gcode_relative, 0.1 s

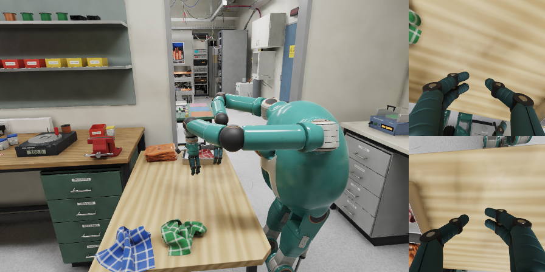R 348 -178 135, 11 -7 -99, 1 100 -7, 28, tips 0 -23 145, 12 22 147, -12 22 147. L 480 -50 149, -2 -3 -100, 21 -98 2, 28, tips 0 23 146, 12 -22 147, -12 -22 147. Base. Camera 535 974 668, -10 -94 -32, -99 11 -2

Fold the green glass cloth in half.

T1 G91 G1 X0.0 Y0.0 Z0.0 A0.0 B0.0 C0.0 S27.6
T2 G91 G1 X1.8 Y14.9 Z0.3 A0.4 B-0.5 C1.3 S27.8
